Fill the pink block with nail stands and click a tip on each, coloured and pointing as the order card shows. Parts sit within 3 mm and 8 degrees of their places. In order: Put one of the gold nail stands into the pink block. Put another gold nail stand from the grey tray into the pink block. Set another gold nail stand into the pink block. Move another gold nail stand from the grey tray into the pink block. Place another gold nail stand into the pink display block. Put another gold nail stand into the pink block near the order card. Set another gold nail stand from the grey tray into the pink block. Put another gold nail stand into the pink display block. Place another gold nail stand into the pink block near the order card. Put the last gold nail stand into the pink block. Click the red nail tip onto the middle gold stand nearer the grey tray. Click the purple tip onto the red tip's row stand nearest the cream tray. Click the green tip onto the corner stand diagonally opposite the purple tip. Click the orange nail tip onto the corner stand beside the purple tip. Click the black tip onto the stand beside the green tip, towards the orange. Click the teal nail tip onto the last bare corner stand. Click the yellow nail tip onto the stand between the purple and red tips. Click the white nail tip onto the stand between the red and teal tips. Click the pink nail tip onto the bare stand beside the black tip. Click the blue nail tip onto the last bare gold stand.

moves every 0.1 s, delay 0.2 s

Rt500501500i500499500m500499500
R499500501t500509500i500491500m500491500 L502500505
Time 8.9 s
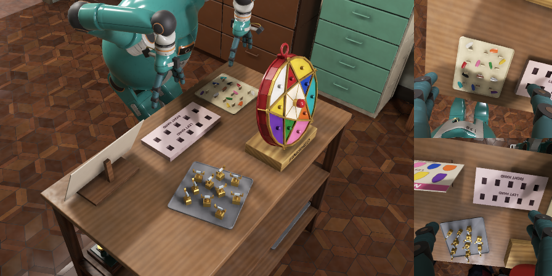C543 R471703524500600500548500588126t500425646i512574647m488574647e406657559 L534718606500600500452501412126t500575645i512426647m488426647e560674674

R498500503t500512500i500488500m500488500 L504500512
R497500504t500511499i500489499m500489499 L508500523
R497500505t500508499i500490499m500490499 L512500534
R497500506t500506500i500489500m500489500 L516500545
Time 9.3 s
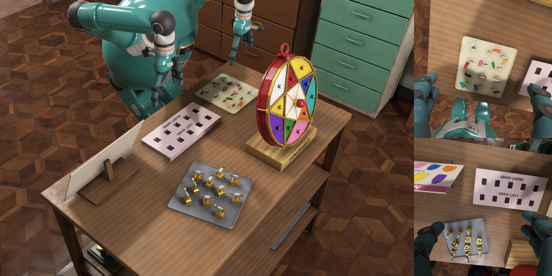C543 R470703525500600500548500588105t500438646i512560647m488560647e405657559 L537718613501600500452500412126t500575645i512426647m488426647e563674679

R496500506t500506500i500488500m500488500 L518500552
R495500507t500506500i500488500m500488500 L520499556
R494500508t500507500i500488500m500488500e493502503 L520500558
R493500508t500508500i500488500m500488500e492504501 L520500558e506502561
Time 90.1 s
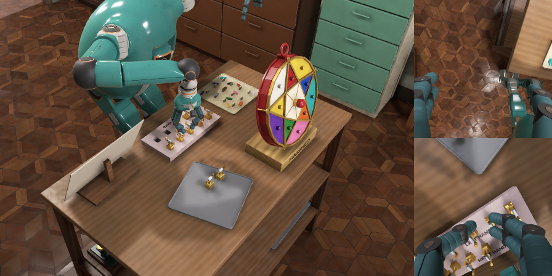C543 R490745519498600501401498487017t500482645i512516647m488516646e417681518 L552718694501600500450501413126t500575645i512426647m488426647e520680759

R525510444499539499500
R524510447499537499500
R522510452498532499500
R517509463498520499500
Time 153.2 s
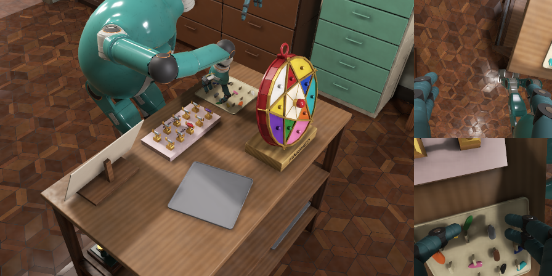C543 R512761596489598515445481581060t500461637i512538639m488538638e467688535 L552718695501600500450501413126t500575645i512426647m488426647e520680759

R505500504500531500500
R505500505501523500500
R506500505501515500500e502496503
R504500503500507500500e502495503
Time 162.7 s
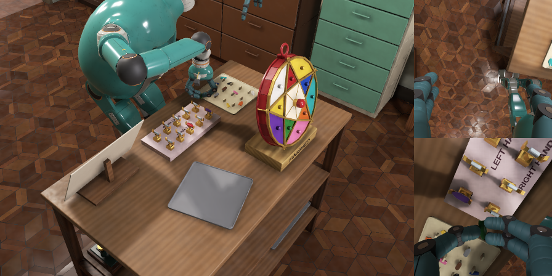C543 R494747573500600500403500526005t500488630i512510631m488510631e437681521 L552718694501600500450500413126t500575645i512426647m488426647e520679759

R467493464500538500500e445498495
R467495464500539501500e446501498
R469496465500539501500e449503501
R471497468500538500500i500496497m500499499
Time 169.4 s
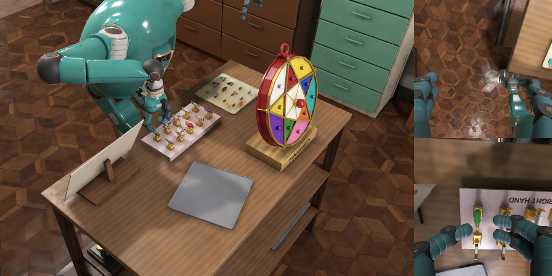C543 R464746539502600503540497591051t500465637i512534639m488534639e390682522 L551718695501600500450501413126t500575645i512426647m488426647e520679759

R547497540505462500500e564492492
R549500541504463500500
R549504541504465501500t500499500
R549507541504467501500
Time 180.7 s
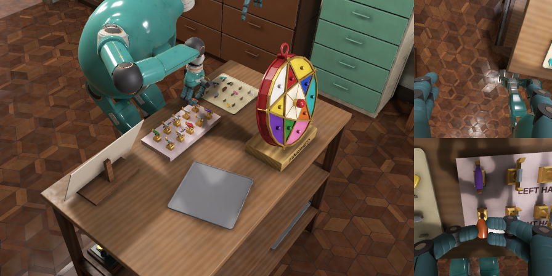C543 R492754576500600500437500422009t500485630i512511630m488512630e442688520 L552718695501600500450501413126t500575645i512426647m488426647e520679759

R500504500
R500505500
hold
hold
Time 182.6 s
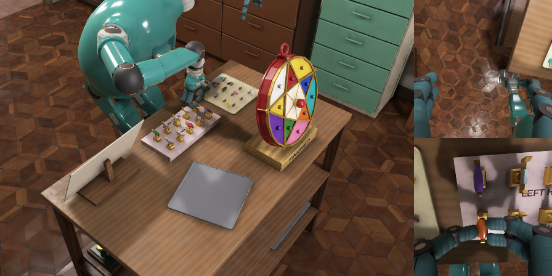C543 R492757576500600500437500422009t500485630i512511629m488512629e443689520 L551718695501600500450501413126t500575645i512426647m488426647e520679759

R500511500
R500512500
hold
hold
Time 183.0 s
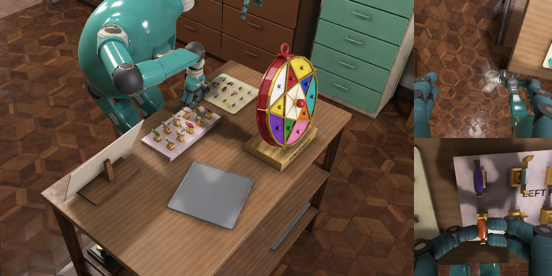C543 R492757576501600501437501422010t500486630i512512629m488513628e442689520 L551718695501600500450500413126t500575645i512426647m488426647e520679759

R499507500t500508496i500494498m500494498
R499503500t500500501i500499500m500499500
R500501500t500498500i500501500m500501500
Rt500497500i500503500m500503500
R500500501t500495500i500505500m500505500
R500497501t500495499i500505500
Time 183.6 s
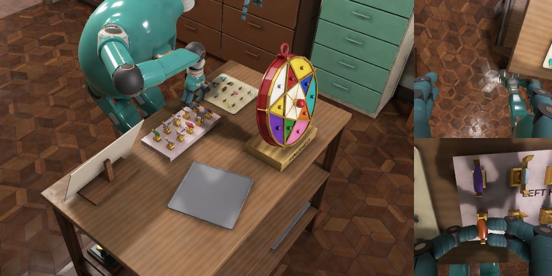C543 R492757576500600501437501422011t500485630i512512629m488513629e443689520 L552718695501600500450501413126t500575645i512426647m488426647e520679759

R500494500t500497500i500504501m500503501
R500493500t500499500m500502502
R500495500i500502501m500502501
Rm500502501
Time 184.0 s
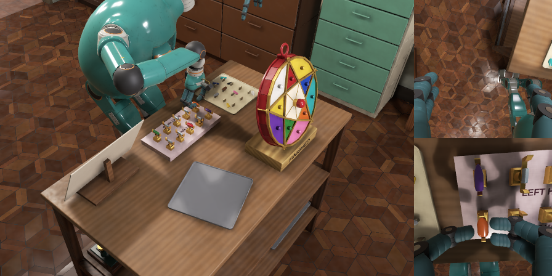C543 R492755576500600501437501422021t500480630i512517629m488517630e442688520 L552718694501600500450501413126t500575645i512426647m488426647e520679759

Ri500501501
hold
Rt500496499i500504500m500504500
R500498500t500488500i500513500m500512500
R500495500500501500500t500484506i500519508m500518508
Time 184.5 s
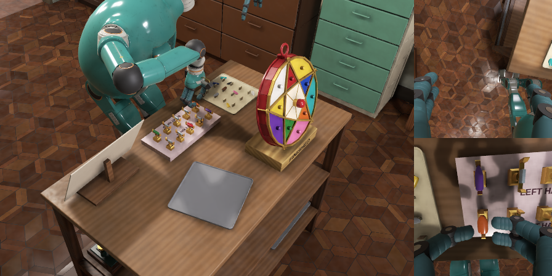C543 R492755576500600501437501422022t500480630i512519630m488519630e442688520 L552718694501600500450501413126t500575645i512426647m488426647e520679759

R502490503499509500500t500487507i500515508
R504486509499518501500
R509486517499525502500
R513487524498531502500t500499501e530488517
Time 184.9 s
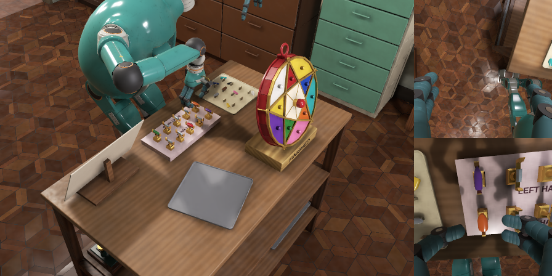C543 R493752577499600500430500429056t500464635i512537638m488536638e444686521 L552718694501600500450501413126t500575645i512426647m488426647e520679759

R516490530499534503500e534488521
R518493534499536503500e537491525
R519497535499536503500t500499500e536495526
R520498536500536503500e532493527
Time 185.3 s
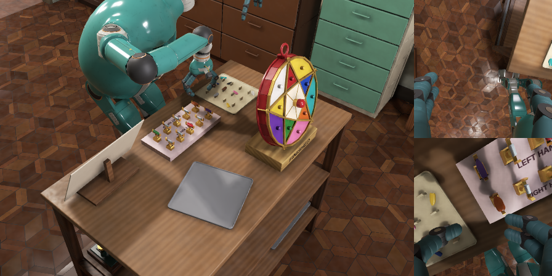C543 R500746590495600499403495475059t500462637i512538638m488538638e459681530 L552718695501600500450501413126t500575645i512426647m488426647e520679759

R520501536501536503500
R520502536501536502500
R519504536501537503500
R519506536502537503500
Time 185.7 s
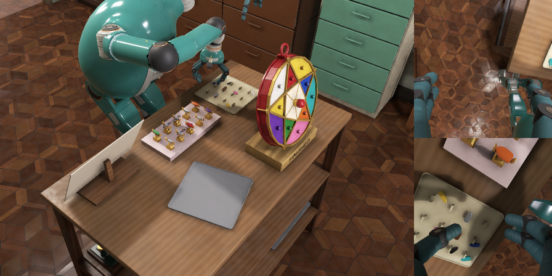C543 R509746606491600503405490529059t500461637i512538638m488538638e473680542 L552718695501600500450501413126t500575645i512426647m488426647e520679759

R519508536502536502500
R519510535502536502500
R518513532502536502500
R516516529503535501500
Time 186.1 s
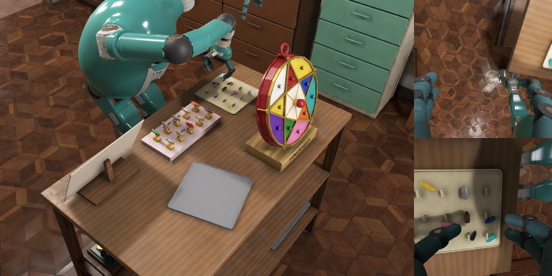C543 R516749620490599510430486570059t500461637i512538638m488538638e482681554 L552718694501600500450501413126t500575645i512426647m488426647e520679759

R512519523503530501500
R508519516502524501500
R505517510502517500500
R502513505501511499500
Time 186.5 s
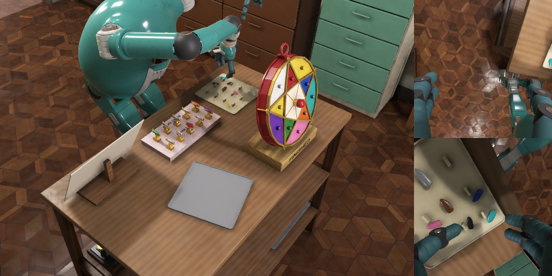C543 R523757631494598517471482594059t500461637i512538638m488538638e487684560 L552718694501600500450501413126t500575645i512426647m488426647e520679759

R500507501500506500500
hold
hold
R501500498
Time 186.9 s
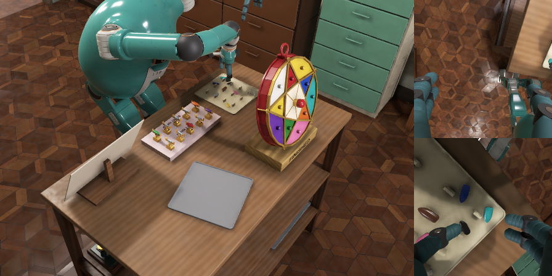C543 R524761633497598518485481597059t500461637i512538638m488538638e487685561 L552718694501600500450501413126t500575645i512426647m488426647e520679759

R501501498
R501506498500499500500
R500511499
R500510500
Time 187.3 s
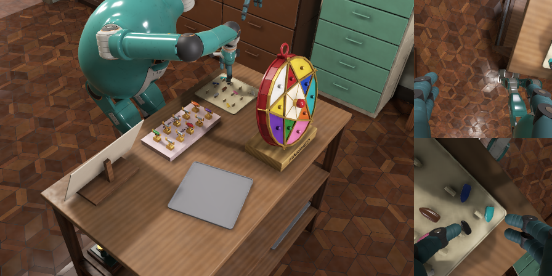C543 R524762633497598518484481597059t500461637i512538638m488538638e487686561 L552718694501600500450501413126t500575645i512426647m488426647e520679759

R500506501
R500503504500501500500e501498503
R500501507500502500500e502497506
R501500509500502500500e503498507
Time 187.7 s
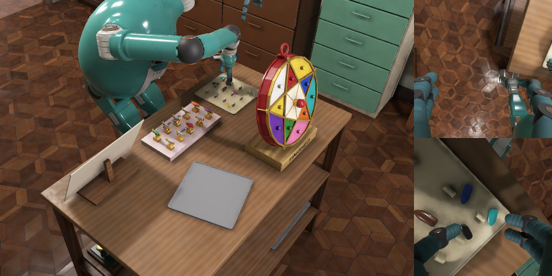C543 R524765633497598518485481597059t500461637i512538638m488538638e488687561 L552718694501600500450501413126t500575645i512426647m488426647e520679759

R501500510500502500500
R500500510500502500500
R500499510
R500500510
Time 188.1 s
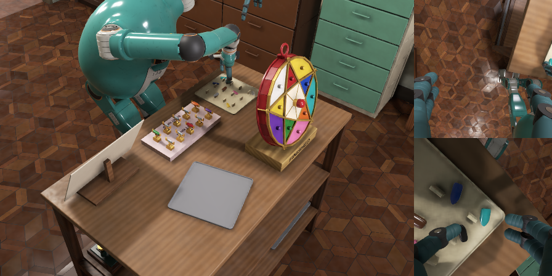C543 R525765637497598518487482597059t500461637i512538638m488538638e490686565 L552718695501600500450501413126t500575645i512426647m488426647e520679759

R500500508
R500500504
hold
R500498499
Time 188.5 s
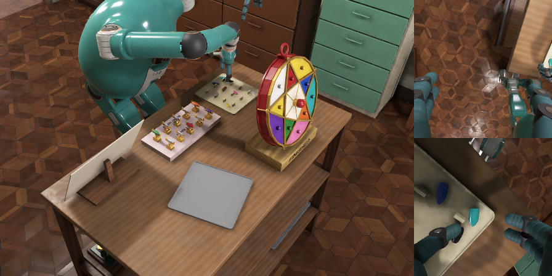C543 R525765641497598518488482598059t500461637i512538638m488538638e491686567 L552718695501600500450501413126t500575645i512426647m488426647e520679759

R500496498
R500491498
R500488499
R500492500
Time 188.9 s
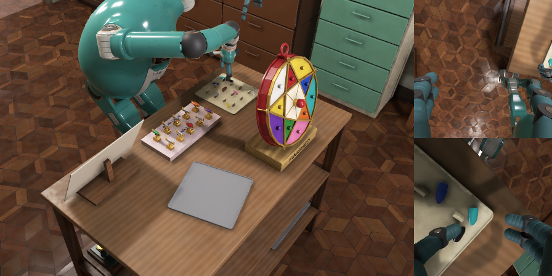C543 R525763640498598518488481597059t500461637i512538638m488538638e490685567 L552718694501600500450501413126t500575645i512426647m488426647e520679759

R500497500
hold
hold
R500500497500493500500
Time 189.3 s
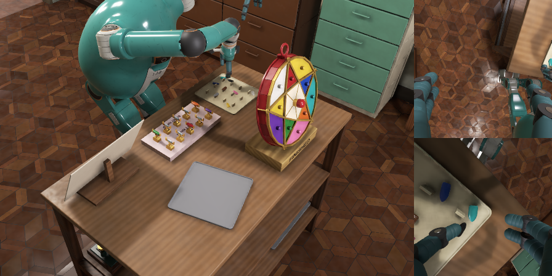C543 R525761640497598518488481598059t500461637i512538638m488538638e490684567 L552718694501600500450501413126t500575645i512426647m488426647e520679759

R500500495500485500500
R500500494500477500500
R500501494500470500500
R501501495500466500500
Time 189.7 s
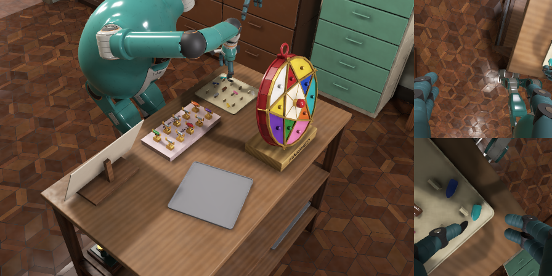C543 R524761638493598517462481591059t500461637i512538638m488538638e490686566 L552718694501600500450501413126t500575645i512426647m488426647e520679759

R501500495500464500500
R500500494500463500500
R500500494500462499500
R500500495500462499500
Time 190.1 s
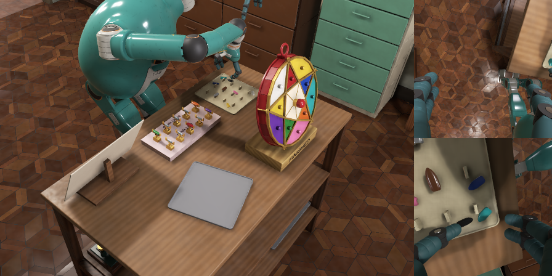C543 R524761636485598512425481563059t500461637i512538638m488538638e491690567 L552718695501600500450501413126t500575645i512426647m488426647e520679759

R500500495500463500500
R501500494500463500500
R500501494500463500500
R500500495500463500500
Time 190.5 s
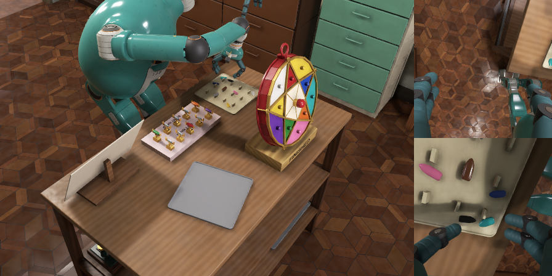C543 R524761633481598503403481513059t500461637i512538638m488538638e493693571 L552718695501600500450501413126t500575645i512426647m488426647e520679759

R500500495500463500500
R500500495500466500500
R500500495500470499500
R500500495500478499500
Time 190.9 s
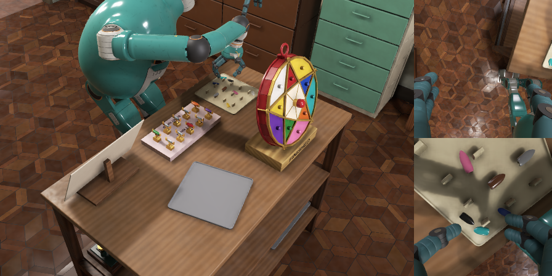C543 R524761630482598493410481460059t500461637i512538638m488538638e494694573 L552718695501600500450501413126t500575645i512426647m488426647e520679759

R500500496500486500500
R500500497500493500500
R500500499
hold
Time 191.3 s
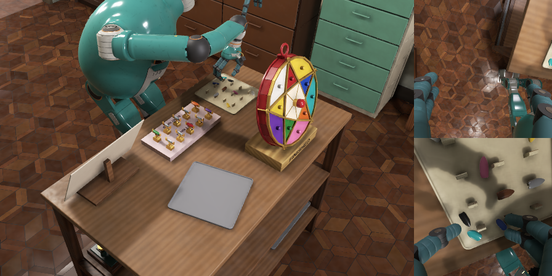C543 R524761629485598489422481440059t500461637i512538638m488538638e494693572 L552718694501600500450501413126t500575645i512426647m488426647e520679759

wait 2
R501500499500496500500
R502501498500492500500
R501506498
R500511499
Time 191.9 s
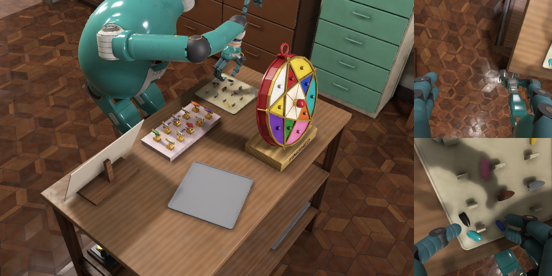C543 R525761628486598488425481437059t500461637i512538638m488538638e494693572 L552718694501600500450501413126t500575645i512426647m488426647e520679759

R500510500
R500507500
R499503497
R497501495e498496495
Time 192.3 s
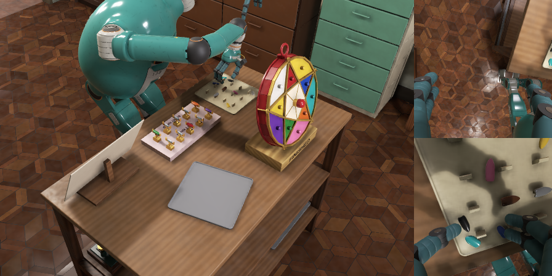C543 R525765628486598488427481434059t500461637i512538638m488538638e494696572 L552718694501600500450501413126t500575645i512426647m488426647e520679759

R496500494
R496500495500501500500
R497500497
hold
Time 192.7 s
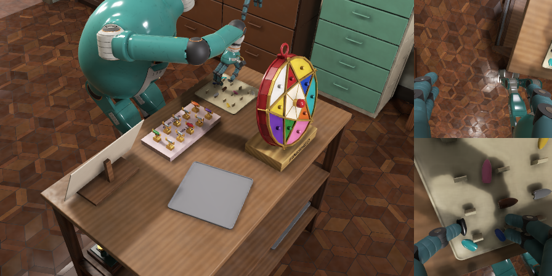C543 R524765626486598488427481435059t500461637i512538638m488538638e493695570 L552718694501600500450500413126t500575645i512426647m488426647e520679759

R501498501
R501496502
R501491501
R501488500
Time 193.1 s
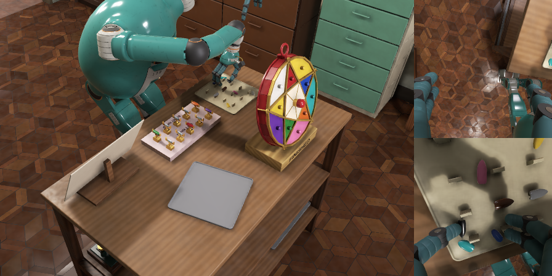C543 R523765626486598488426481435059t500461637i512538638m488538638e493694570 L552718694501600500450501413126t500575645i512426647m488426647e520679759

R500491500
hold
hold
hold
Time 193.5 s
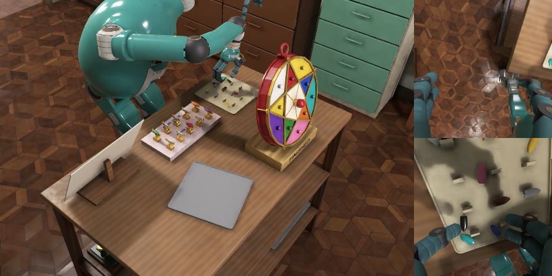C543 R523761626486598488426481435059t500461637i512538638m488538638e493692570 L552718694501600500450501413126t500575645i512426647m488426647e520679759

R501501502500493500500t500505495i500492492m500492492
R502502503500485499500t500512492i500488492m500488492
R502503503501476499500i500489494m500489494
R502502502502469499500i500491498m500491498
